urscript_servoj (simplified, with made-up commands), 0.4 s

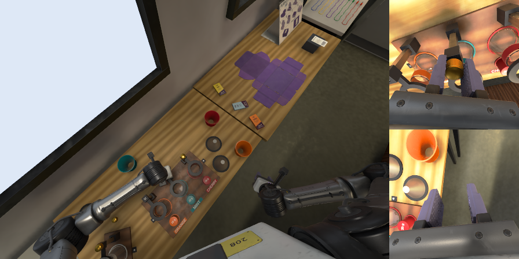R joints -5 64 -77 135 -19 -93 -50, 142 -330 229, 39 -39 -83, -70 -71 0, 40. L joints 29 32 -78 110 35 -85 74, 314 103 188, 0 0 -100, -1 -100 0, 26. Torso joints 639. Base. Head -20 69. Camera 213 -19 962, 34 -12 -93, -34 -94 0
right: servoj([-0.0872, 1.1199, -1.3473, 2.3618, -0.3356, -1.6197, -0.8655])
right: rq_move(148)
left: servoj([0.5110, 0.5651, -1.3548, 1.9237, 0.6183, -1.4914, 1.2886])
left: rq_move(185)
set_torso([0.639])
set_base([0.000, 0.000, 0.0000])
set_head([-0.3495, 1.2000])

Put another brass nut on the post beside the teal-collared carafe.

right: servoj([-0.0874, 1.1207, -1.3473, 2.3624, -0.3356, -1.6195, -0.8652])
left: servoj([0.5043, 0.5605, -1.3573, 1.9054, 0.6101, -1.4768, 1.2827])
left: rq_move(255)
set_base([0.000, 0.000, -0.0002])
set_head([-0.3475, 1.2000])
